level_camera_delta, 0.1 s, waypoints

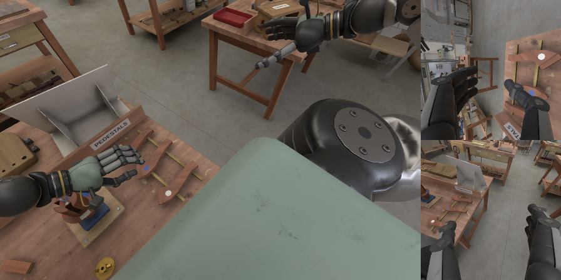R 164 281 518, -79 50 35, 31 -17 94, 126, tips 0 -75 145, 23 74 147, 0 74 147, -23 74 147. L -221 464 222, 69 50 52, -36 86 -35, 48, tips 0 34 145, 23 -32 147, 0 -32 147, -23 -32 147. Base. Head -46 56. Camera 1505, 0 83 55, 100 0 0

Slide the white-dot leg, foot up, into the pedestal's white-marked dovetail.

R500500500500500500500 L509516501504511515501t500500500i500500500m500500500r500500500 B500500500
